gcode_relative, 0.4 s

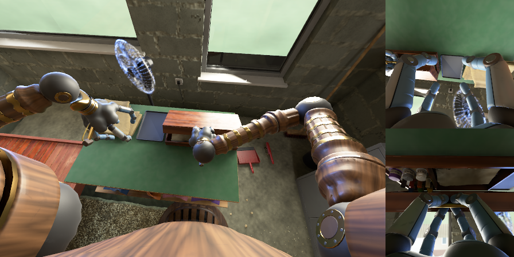R 516 -20 998, 69 0 -73, 52 70 49, 13, tips 0 -17 179, 16 0 179, 0 16 179, -16 0 178. L 430 342 1150, 17 -14 -98, -68 70 -21, 90, tips 0 55 179, 55 0 179, 0 -54 179, -55 0 179. Camera 102 5 1707, 53 4 -85, 7 -100 0

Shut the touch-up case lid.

T1 G91 G1 X-16.0 Y0.4 Z-28.3 A0.0 B-4.6 C0.1 S13.1
T1 M100 (middle) -0.2 1.8 0.3
T2 G91 G1 X-0.1 Y0.3 Z-0.1
